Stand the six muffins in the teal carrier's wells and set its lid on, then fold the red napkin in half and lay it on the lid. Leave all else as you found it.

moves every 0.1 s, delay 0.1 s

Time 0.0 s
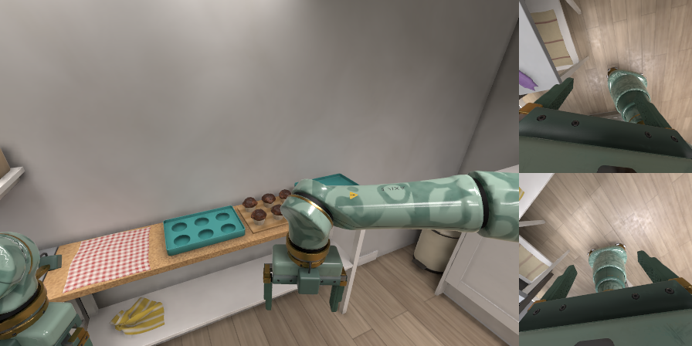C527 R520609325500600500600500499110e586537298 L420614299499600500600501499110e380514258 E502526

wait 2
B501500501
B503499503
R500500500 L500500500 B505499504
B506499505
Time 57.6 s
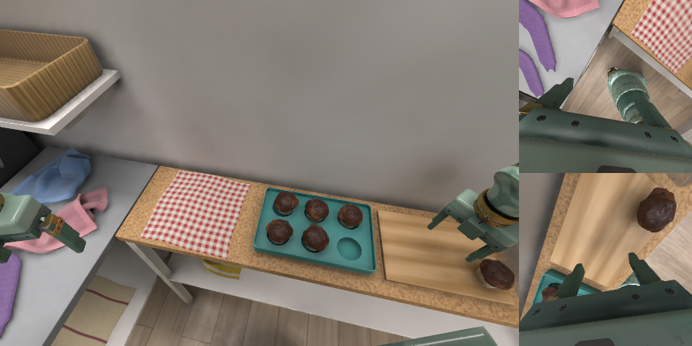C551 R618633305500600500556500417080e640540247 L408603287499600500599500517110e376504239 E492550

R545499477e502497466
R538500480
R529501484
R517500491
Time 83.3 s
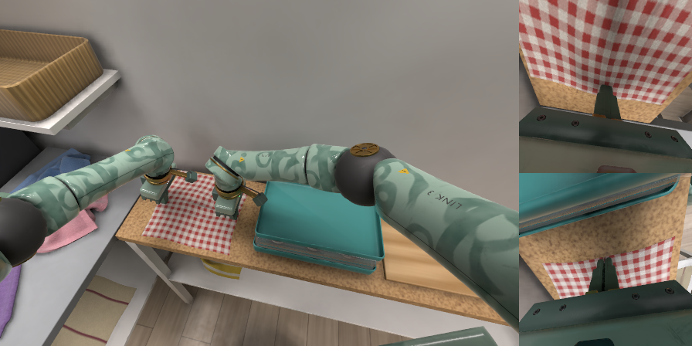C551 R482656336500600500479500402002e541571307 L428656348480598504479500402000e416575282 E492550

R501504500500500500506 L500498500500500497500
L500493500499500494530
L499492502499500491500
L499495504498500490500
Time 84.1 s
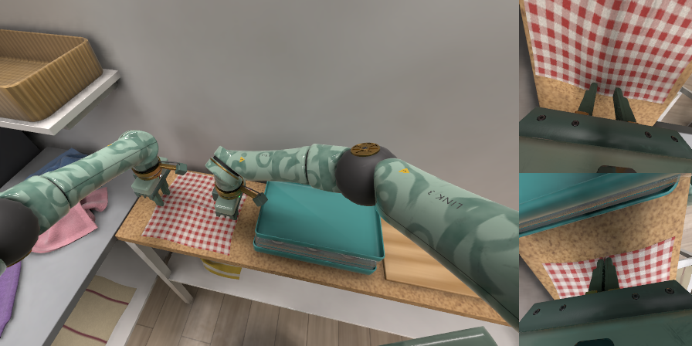C551 R482656336500600500479500402002e541571307 L427656348496600501479500402030e415575282 E492550

L500507500
hold
hold
L500504499500500500496
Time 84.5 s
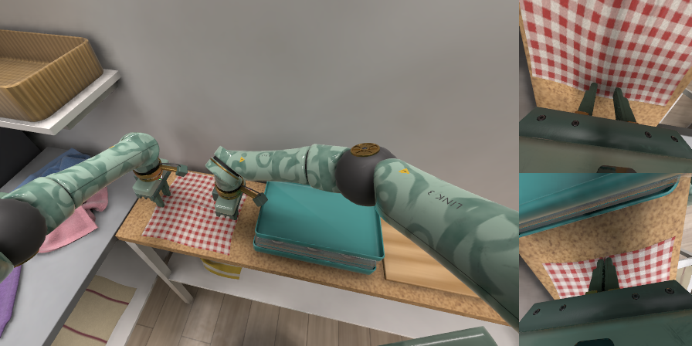C551 R482656336500600500479500402002e541571307 L427657349496600501479500402030e416575282 E492550

hold
L500504500500500500496
hold
L500503501501500500496
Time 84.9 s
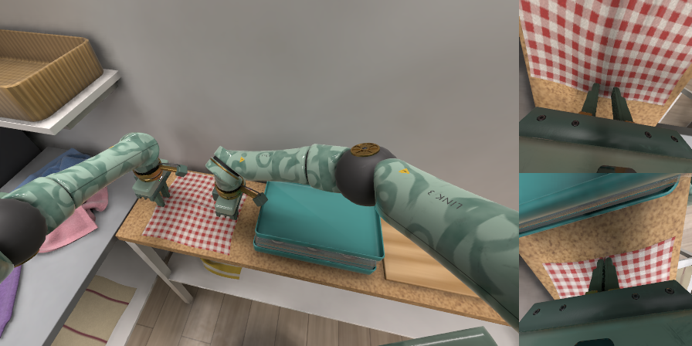C551 R482656336500600500479500402002e541571307 L427657348496600500479499402023e416575282 E492550

hold
L500504501501499500496
hold
L500503501500500500496
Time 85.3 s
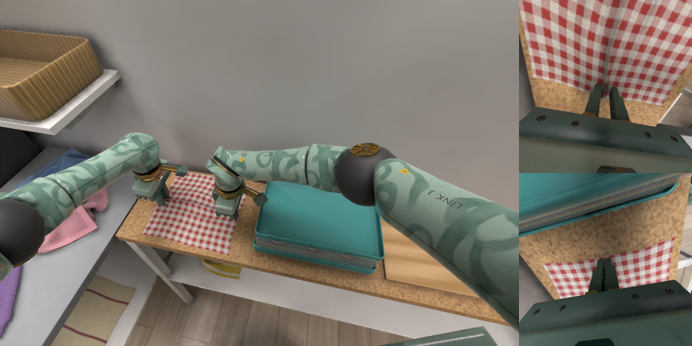C551 R482656336500600500479500402002e541571307 L427657348496600501480500402016e415575282 E492550

hold
L500503502501500500497
hold
L500503501501500500497
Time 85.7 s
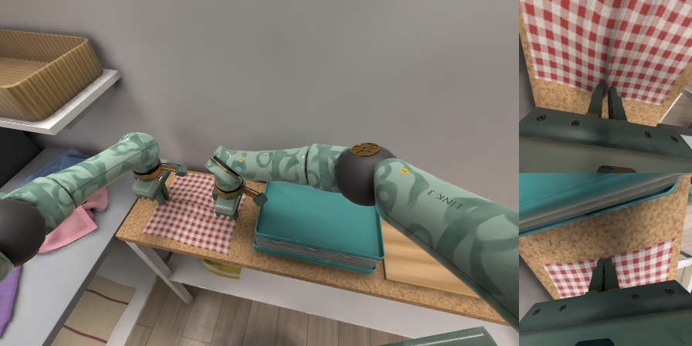C551 R482656336500600500479500402002e541571307 L427657348497600501479500402011e416575282 E492550

hold
L500503501500499500497
hold
hold
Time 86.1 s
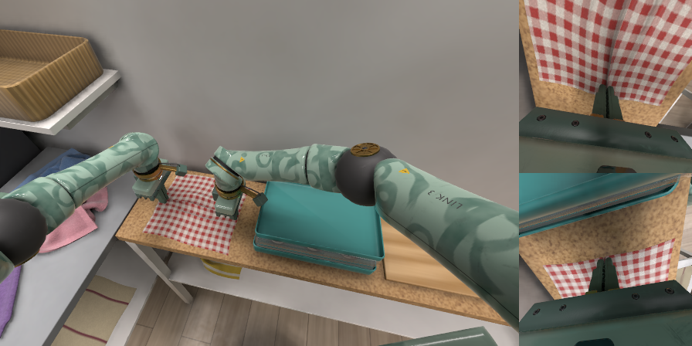C551 R482656336500600500479500402002e541571307 L427657348497600500480500402002e416575282 E492550

hold
R501490500 L502490500501500501500
R502475500 L504474499501500503500e481487499
R503461500 L505461498501500505500e480480500
R504455498 L506454496501500505500
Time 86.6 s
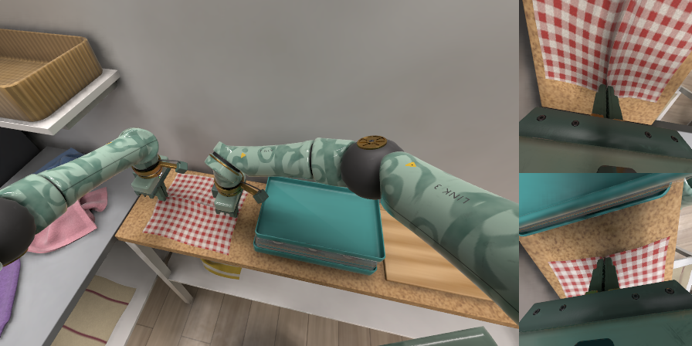C551 R483649335500600500479500402002e546565310 L429649348494600502480500402002e410570281 E492550

R505452497 L505451497501500506500
R505452498e515475509 L504452498501500506500
R505452499 L505452498501500506500
R506452498 L505452498501500505500
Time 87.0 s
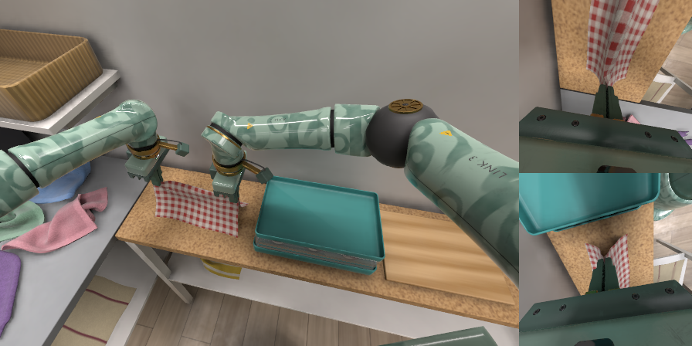C551 R485625335500600500479500402002e553553314 L431625347484599504479501402002e404561282 E492550

R506453497 L505452497500500503500
R506453498 L506452497
R511455499 L512455498
R519458498 L519458499
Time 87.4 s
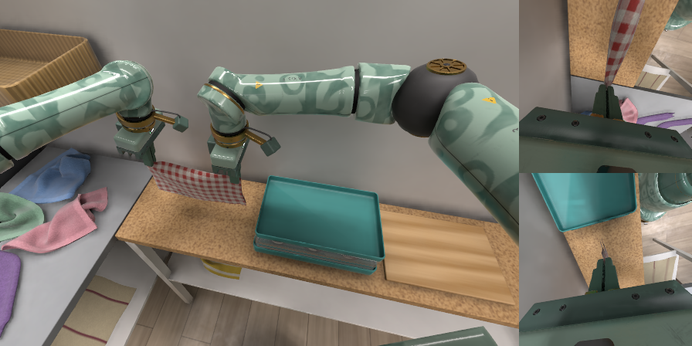C551 R488607335500600500479500402002e558540316 L434607347481598505479501402002e403550285 E492550

R531468499502500499500 L530467499502500500500
R540479500505499498500 L540479498504500499500
R545491500505499498500 L545491498505499499500
R547500500505500499500 L546499499505499499500
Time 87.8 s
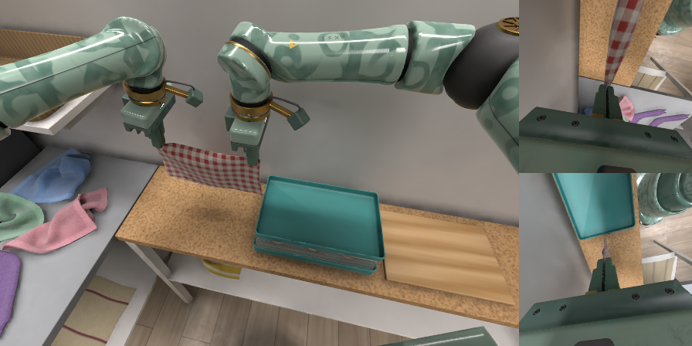C551 R502595335501600506480506402002e574533315 L448595347482598509480505402002e410543289 E492550

R548504500505500499500 L547504500505500498500
R548505500505500498500 L547505500506500498500
R547505500505500498500 L547505499506499498500
R547505500505499498500 L547505498505499499500
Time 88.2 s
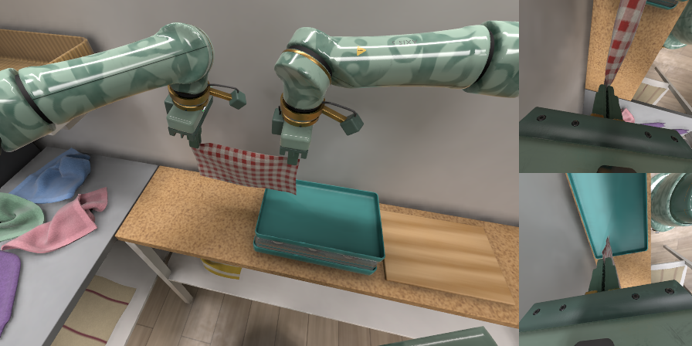C551 R523597335502599513480514403002e594532309 L469596347484597517481514403002e423544293 E492550

R547505500505499498500 L547505499505500499500
R547505501505500498500 L547504500506500498500
R547505501505500498500 L546504499506500498500
R547505500506500498500 L546505499505500499500
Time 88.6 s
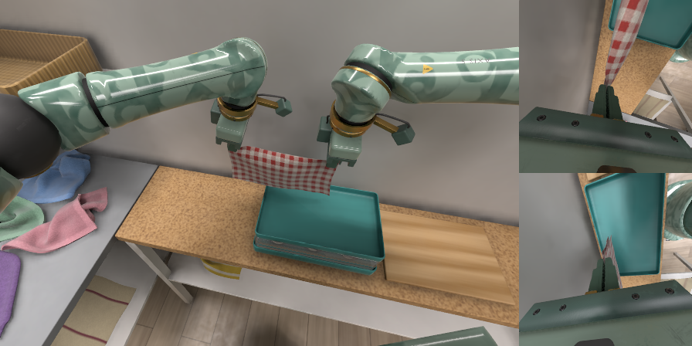C551 R544599336504598521481521404002e611533299 L490599348485596525482522404002e438546296 E492550

R547505500506499499500 L547505499505500499500
R545504500505499499500 L544504499506499498500
R535503499503500498500 L534503499505500498500
R522502500502500499500 L522502500503500499500
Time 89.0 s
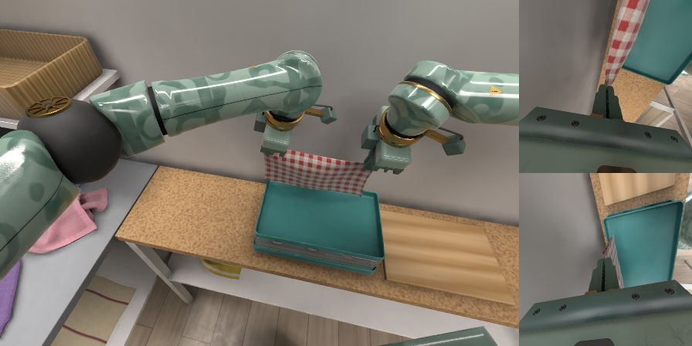C551 R564601337505596529483529406002e624536286 L510601348487594532483529406002e454547295 E492550

R510500500 L510501501
R502500500501500499500
hold
L499499499
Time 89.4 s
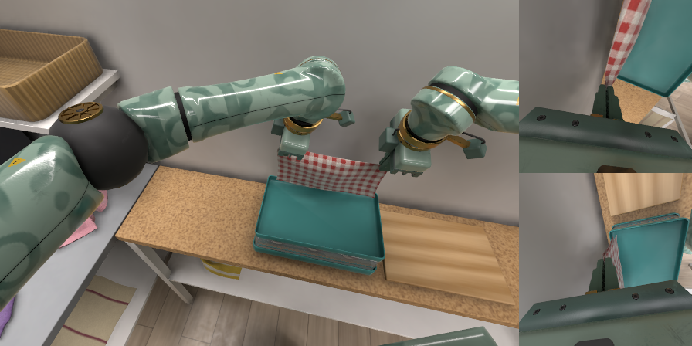C551 R568602337506595531483531406002e626536283 L514601348487593533483531406002e458547294 E492550

hold
hold
hold
hold
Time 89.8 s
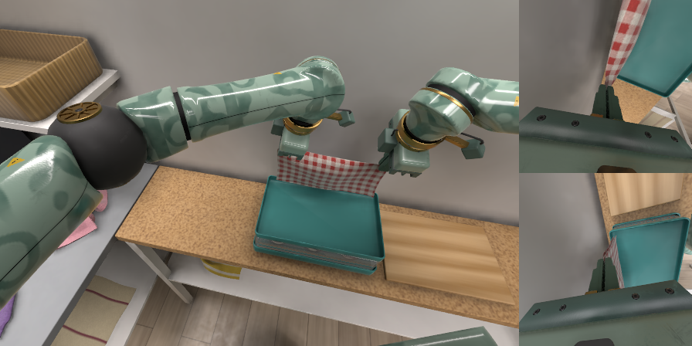C551 R568602337506595531483531406002e626536284 L514601348487593533483531406002e458547295 E492550

hold
hold
R500512497 L499512497
R499524493499500501500 L498524493499500500500
R497528485497500501500 L497528485497500501500
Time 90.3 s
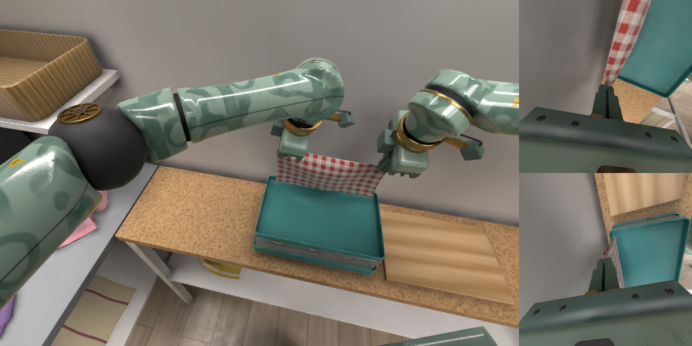C551 R568606336506595530483531406002e626538284 L514605347487594533483531406002e457550294 E492550

R495526477496500501500 L495526477496500501500
R494525474496500501500 L494525472496500501500
R493524472495500501500 L493525472495500501500
R494524473495500501500 L494525473495500501500
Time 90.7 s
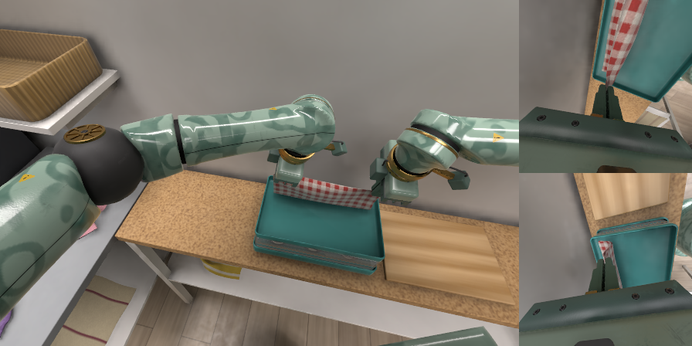C551 R566617327505597524483525405002e626542284 L512617337486595528483525405002e453557294 E492550

R495525473495500501500 L493525473495500501500
R495525473496500501500 L494524473495500501500
R494524473496500501500 L494524474495500501500
R495521477496500501500 L494521477496500501500
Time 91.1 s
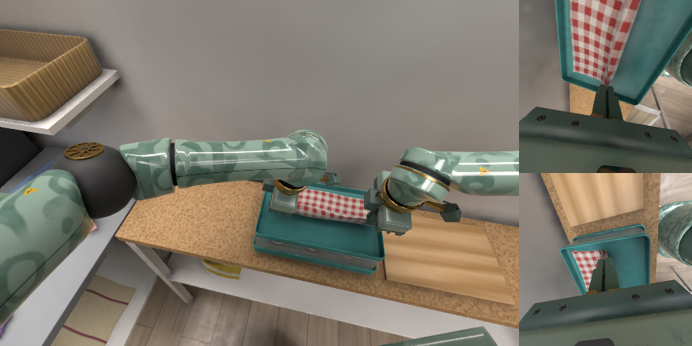C551 R564629314504598518482518403002e625547284 L509628325485597521482518403002e449563292 E492550

R496516482497500501514 L495516482497500501514
R498509489 L497509490
hold
hold
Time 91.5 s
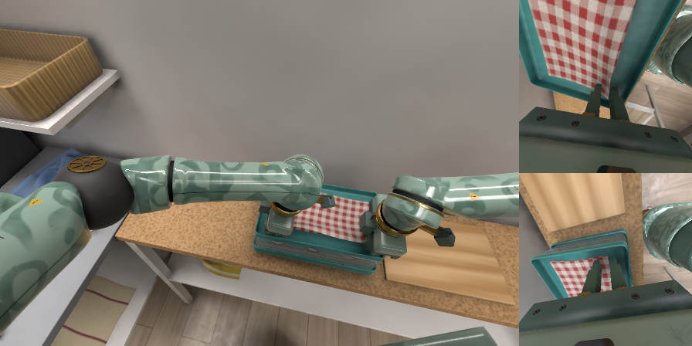C551 R563635308503599514482514403016e625549284 L508634319484597518482515403016e448565292 E492550

hold
hold
hold
R500487499 L500487499
R502473499500500500540 L498473500500500500540
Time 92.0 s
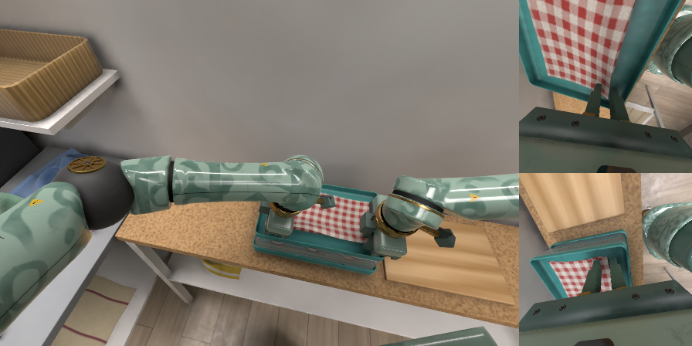C551 R563630308503599514482514403017e626548283 L508630319484597517482515403021e448564292 E492550

R511464498500500500540 L489464501500500500540
R520460496500500500540 L479460503499500500540
R528461495499500500540 L471460506499499500540
R533465495499500500539 L467465507500500500539
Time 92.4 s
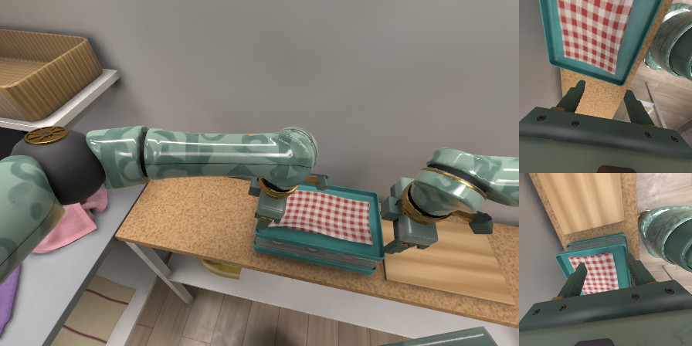C551 R571616307502599514482514403096e634542270 L500615320484597517483514403096e438553295 E492550

R528474495 L472473505
R520482496 L480481504
R511490499500500499500 L490490503
hold
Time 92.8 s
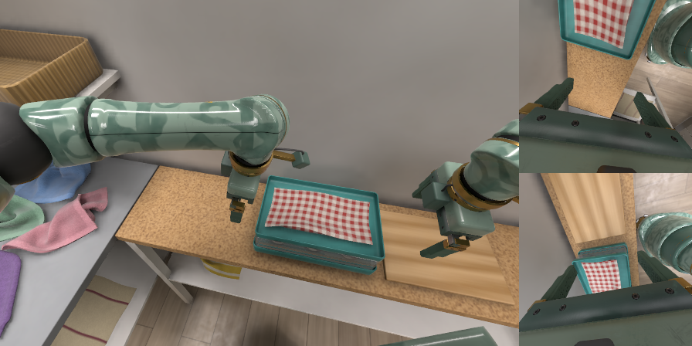C551 R580607306502599514482514403110e638540258 L491606322485597517482515403109e429547295 E492550

L499500500
hold
hold
hold
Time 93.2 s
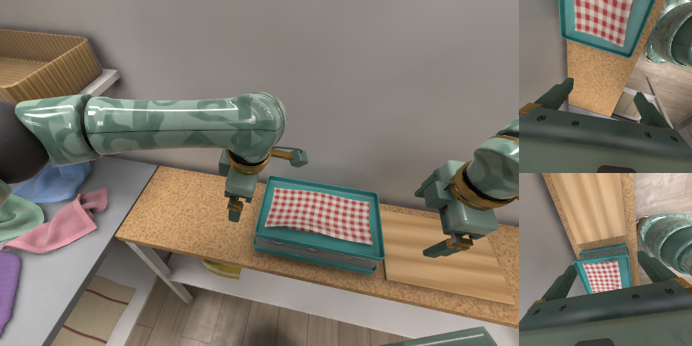C551 R580607306503599514482514403110e638540258 L491606322484597517482514403109e429546295 E492550

hold
hold
hold
hold
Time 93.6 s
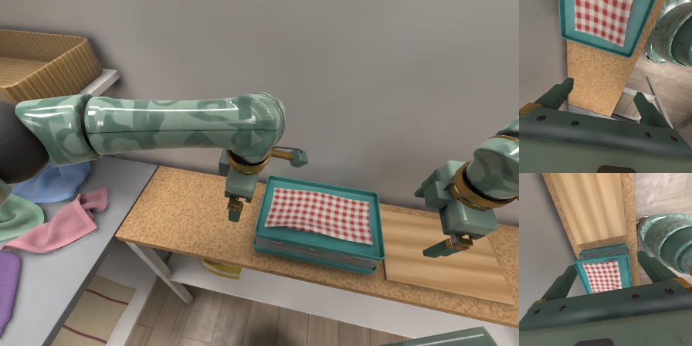C551 R580607306503599514482514403110e638540258 L491606322484597517482514403109e429546295 E492550

hold
hold
hold
hold
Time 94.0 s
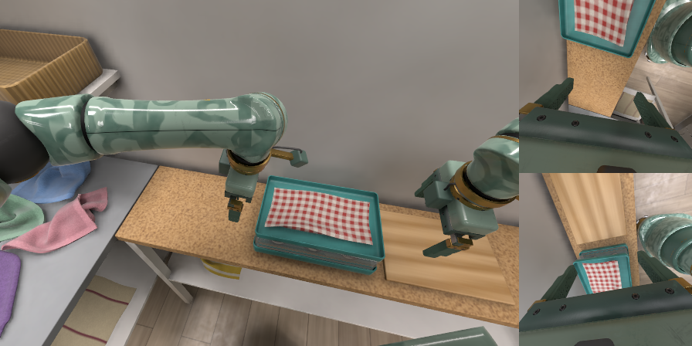C551 R580607306503599514482514403110e638540258 L491606322484597517482514403109e429546295 E492550

done
